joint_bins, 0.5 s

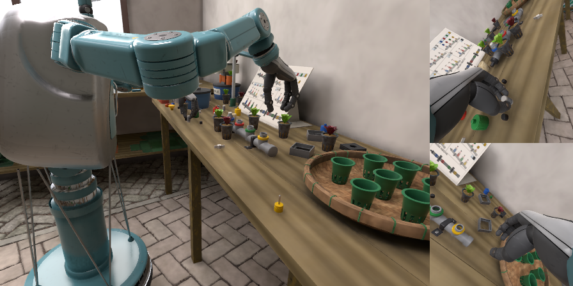R joints 89 64 -62 105 -115 76 -142, 590 -341 933, 0 0 -100, 100 0 0, 30, tips 15 24 125, 24 69 125, 6 69 125. L joints 44 54 -38 126 52 -69 17, 481 198 792, 0 0 -100, -81 59 0, 12, tips 15 -33 124, 24 -60 126, 6 -61 125. Torso joints 186. Base. Camera 172 -926 1078, 35 87 -34, 93 -36 1

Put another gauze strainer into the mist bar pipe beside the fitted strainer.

128 128 128 128 128 128 128 79 128 128 128 128 128 128 128 128 128 134 128 130 131 133 121 130 0 128 124 127 127 132 127 128 130 127 128 128 128 128
